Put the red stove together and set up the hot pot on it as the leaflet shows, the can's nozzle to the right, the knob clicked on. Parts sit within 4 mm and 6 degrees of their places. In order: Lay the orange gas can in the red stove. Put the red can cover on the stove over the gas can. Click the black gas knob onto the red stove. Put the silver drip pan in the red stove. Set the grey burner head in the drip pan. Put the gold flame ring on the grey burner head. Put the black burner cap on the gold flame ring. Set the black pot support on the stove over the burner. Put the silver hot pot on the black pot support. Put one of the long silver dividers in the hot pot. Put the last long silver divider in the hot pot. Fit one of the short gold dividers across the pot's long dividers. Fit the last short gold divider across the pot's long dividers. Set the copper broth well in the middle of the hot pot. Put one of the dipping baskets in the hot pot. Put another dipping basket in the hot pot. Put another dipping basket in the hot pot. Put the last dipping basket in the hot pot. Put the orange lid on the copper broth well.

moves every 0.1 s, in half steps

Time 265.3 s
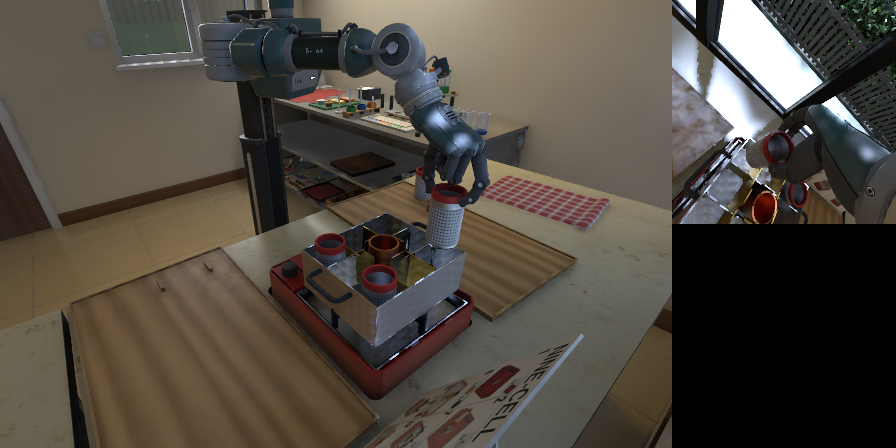C530 R548558378500600500574500433046t515514624i524576625m506575625r490543556l478542551e454510429

hold
hold
R498520508
R495544511
R495558509
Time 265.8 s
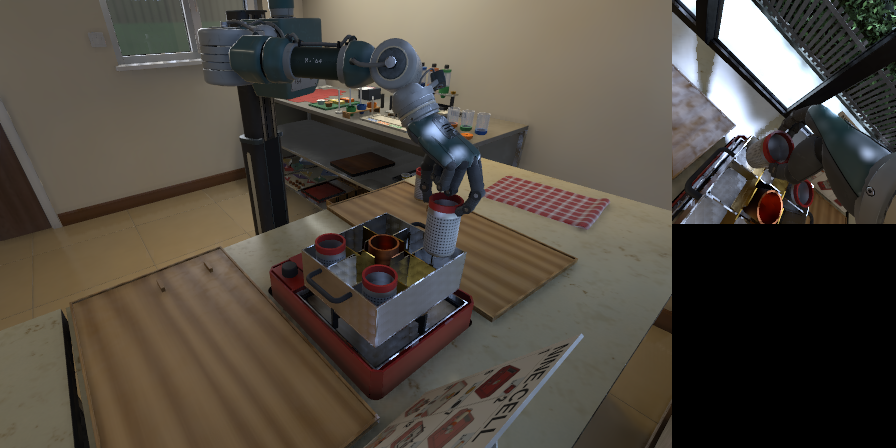C530 R548564379500600500574500433046t515514624i524576625m506575625r490543556l478542551e453512429

R498562506
R498566506e508520500
R498564506
R499554504
R499544504
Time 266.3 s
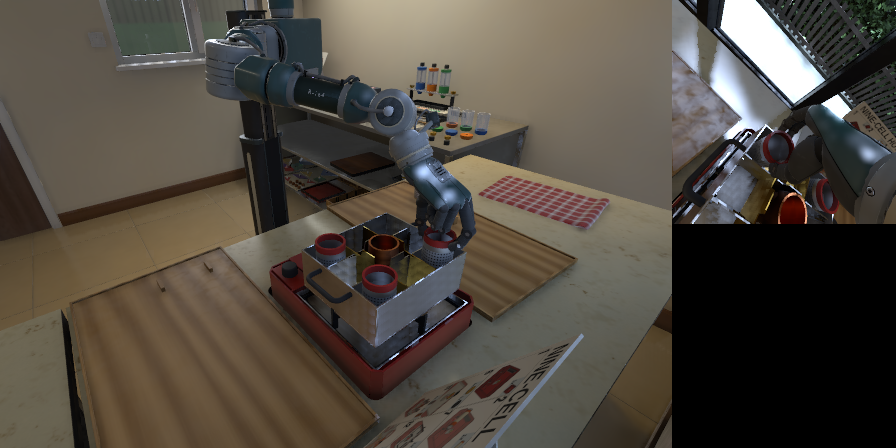C530 R548581379500600500574500433046t515514624i524576625m506575625r490543556l478542551e454518429

R499524504
R499506504
hold
hold
R499502504
R499506504t501520497i498490499m501491498
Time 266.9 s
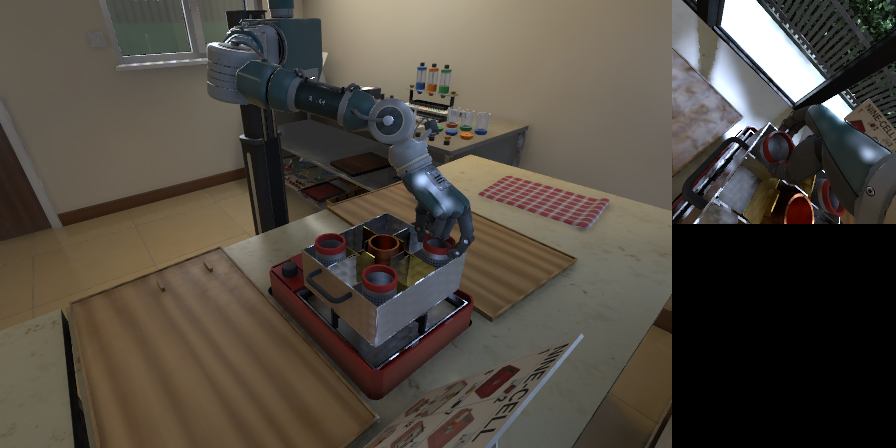C530 R548583380500600500574500433046t515514624i524576625m506575625r490543556l478542551e454519430

Rt500507499i499496499m500497499
Rt500499500i500501500m500501500
Rt500499500i500501500
Rt500499500i500502500m500502500
Rt500498500i500502500m500502500
Rt500495500i500506500m500508500r500499501l500499501
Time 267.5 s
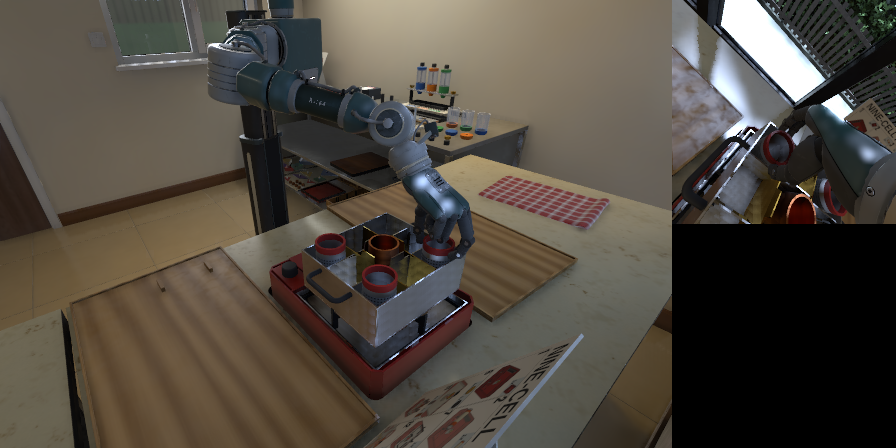C530 R548584380500600500574500433052t515512624i524579625m506577625r490543556l478542551e454520430

Rt500492500i500509500m500511500r500497503l500500503
Rt500495500r500498506l500499504
Rl501497504
R499492502r500500503l501498505
R499470502r500500502
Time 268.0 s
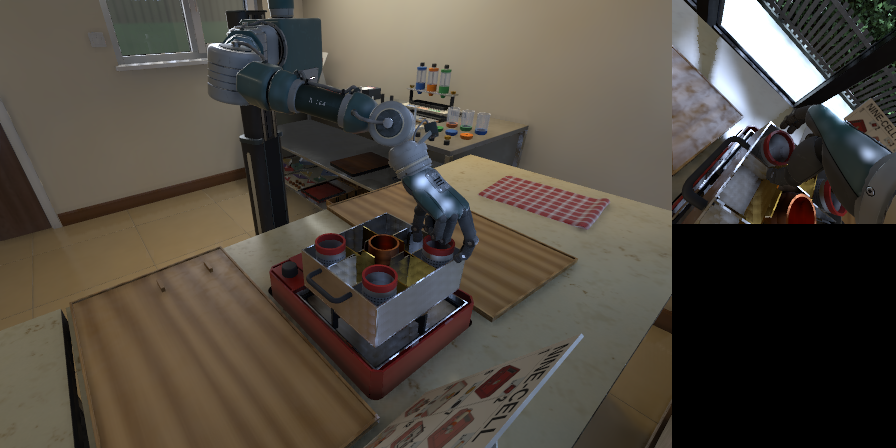C530 R548583379500600500574500433067t515505624i524588625m506588625r490540562l478539556e454519430

R501448511t500501500m500499500r500500502
R508460546500496500500r500500502l500500502
R514488585500492500500r500500502
R518508607500492500500r500500502e492494498
R519514611500492500500r500500502
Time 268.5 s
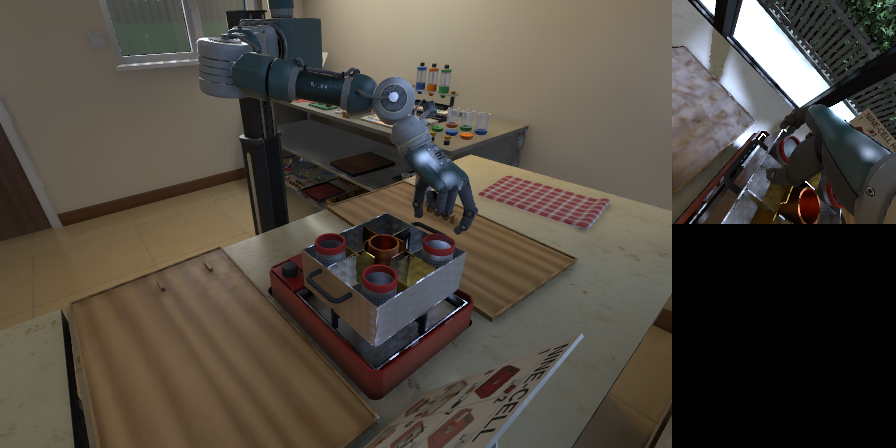C530 R550577394500600499577499436066t515506624i524588625m506587625r490540565l478539560e451516429

R520516614502492501500
R519516611502492501500
R519516611500492500500e514506502
R519516611500492500500e524502503
R521516612502492501500
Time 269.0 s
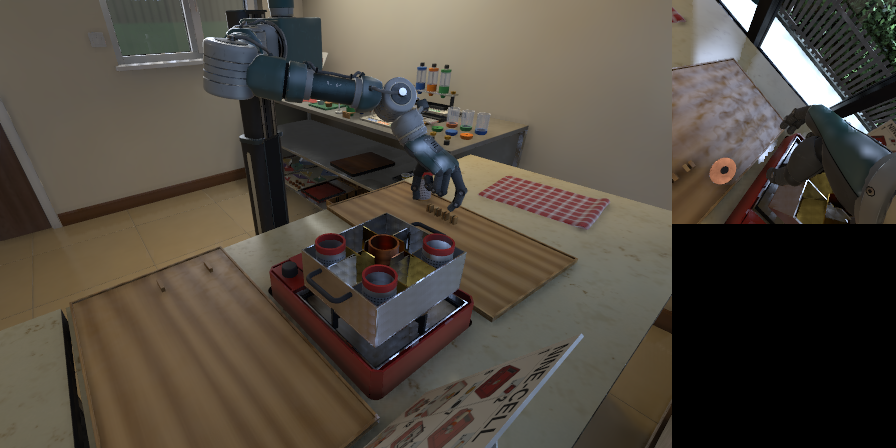C530 R556582423500600499581500442066t515506624i524588625m506587625r490540566l478539560e454517429

R521514612502490501500
R519514611500490500500
R519516611500492500500e545512510
R519516611500492500500e549508511
R519516611500492500500e552510514
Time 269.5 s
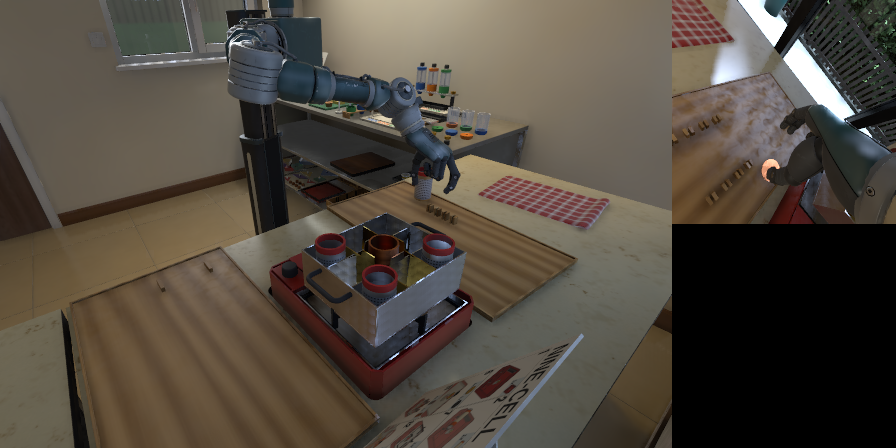C530 R561586452500600500586500449066t515506624i524588625m506587625r490540566l478539560e465520432

R519516609500492500500e559518520
R521514610501492498500e563520526
R519518611500492500500e565518528
R519516611500492500500
R519514611500490500500
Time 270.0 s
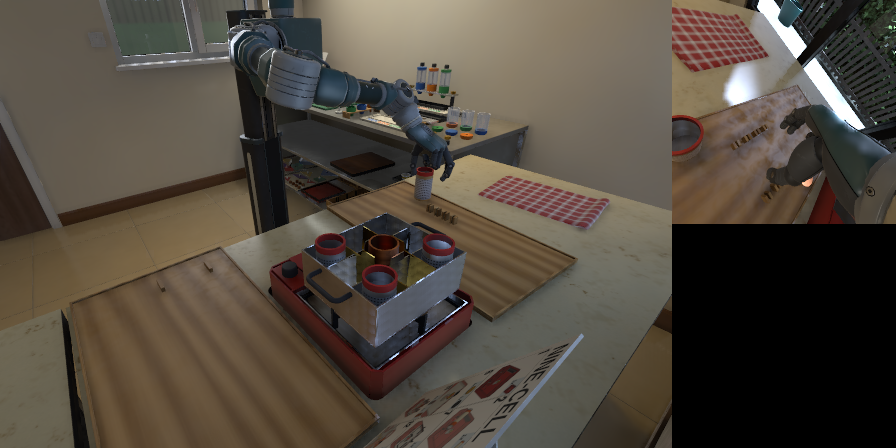C530 R566591481500600500589500455066t515506624i524588625m506587625r490540566l478539560e482525439

R519516611500490500500
R519516609500492500500e569518550
R517516604500494500500e566516554
R514512585500494500500e550516545
R510508563e534514534
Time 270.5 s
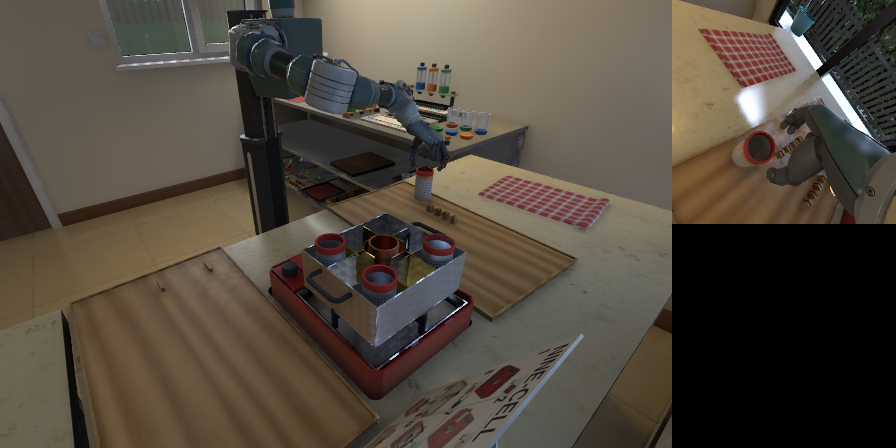C530 R571595507500600500592500461066t515506624i524588625m506587625r490540566l478539560e500530452

R505502535501498498500
R501500513501498498500
hold
hold
hold
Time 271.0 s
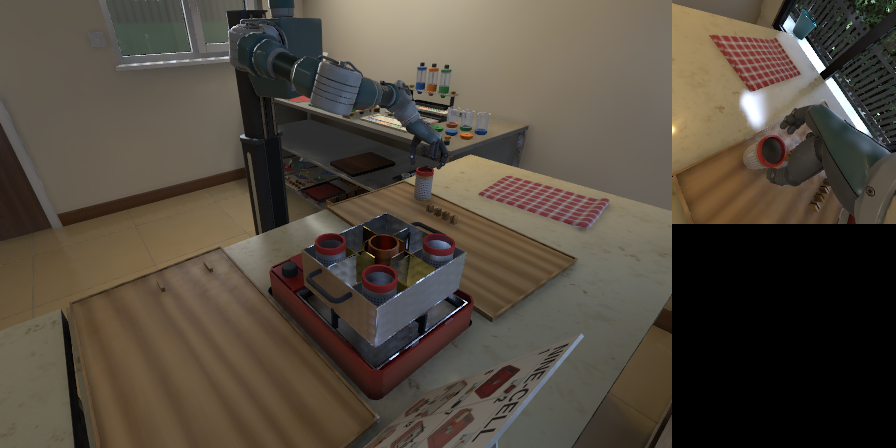C530 R572596512500600500593500463066t515506624i524588625m506587625r490540566l478539560e502531454

hold
R499514502
R498526501
R498530501
R498526501
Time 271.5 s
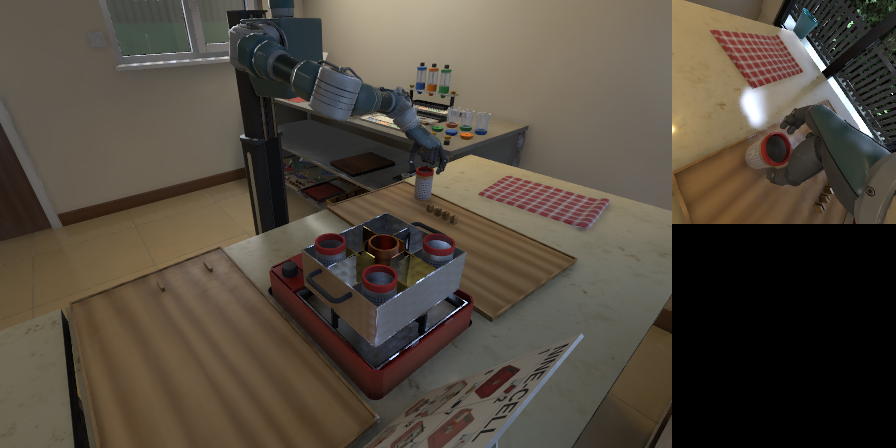C530 R572601512500600500593500463066t515506624i524588625m506587625r490540566l478539560e501534455

R498516501
R499504502
hold
Rt500503500i500497500m500497500
Rt500505500i500494500m500495500
hold
Rt500505500i500494500m500495500
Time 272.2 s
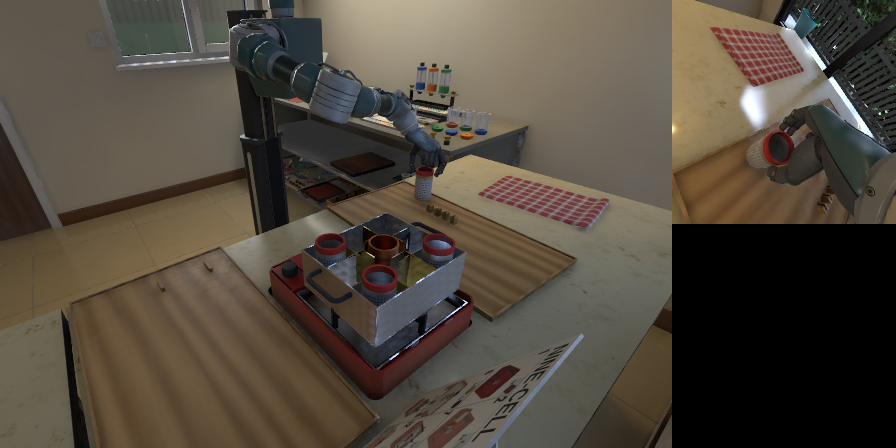C530 R572602512500600500593500463058t515510624i524583625m506583625r490540566l478539560e501535455

Rt500504500i500495500m500495500
Rt500504500i500495500m500495500
Rt500504500i500495500m500495500
Rt500499500i499500500m500495500
Ri500501500m500495500
